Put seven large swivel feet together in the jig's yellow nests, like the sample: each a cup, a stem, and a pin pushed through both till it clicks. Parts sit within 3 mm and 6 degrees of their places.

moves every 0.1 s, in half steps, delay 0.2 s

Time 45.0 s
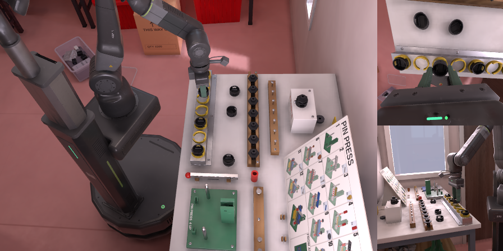C556 R484771471500600499504499400039e430638481

hold
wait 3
R500500502
hold
hold
hold
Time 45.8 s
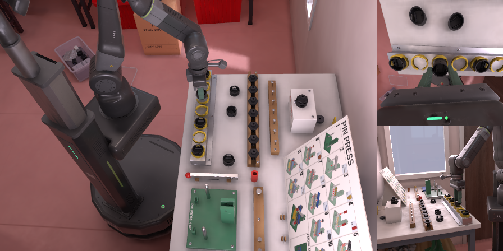C556 R484772471499600499503499400039e431638481

R500510500502500498500
R502520500
R504518500
R504512502
R502512502
R500514500
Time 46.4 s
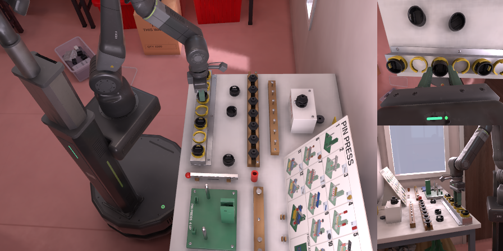C556 R485776471500600500503500400039e435640481

R498510500
hold
hold
R500502500500500500510
hold
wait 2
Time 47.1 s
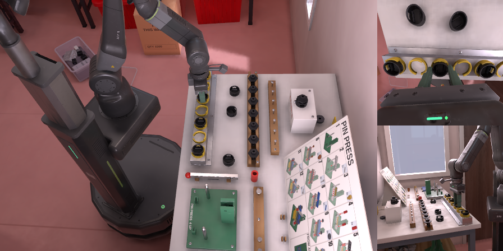C556 R485778471500600500503500400039e437640482

hold
hold
R498488502
R498468500
R504454494500506500507
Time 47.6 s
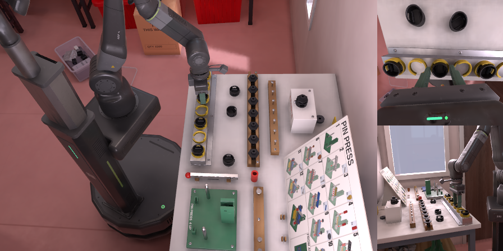C556 R485777471500600500503500400049e436640482

R513448484500516500500
R531458471500532500500
R547476456500548500500
R556490446500558500500
R560496442498562500500
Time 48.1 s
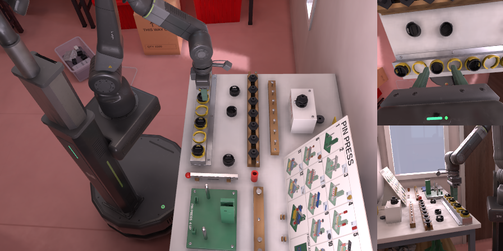C556 R491767465500600500480501402056e432638478

R556498446498558500500
R548500454500550500500
R535500465500538498500
R521500477498524500500
R512498490498514500500
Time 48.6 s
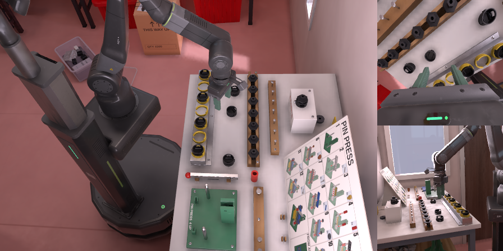C556 R505766452500600500436500423056e443643473

R504498496
hold
hold
hold
B499500503
B495500512
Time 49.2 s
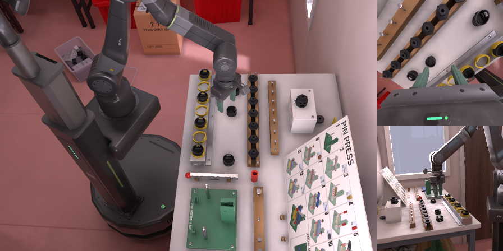C556 R507766450500600500432500427056e444643473

B489500524
B484500537
B480500548
B475500558
R498500500 B472499566
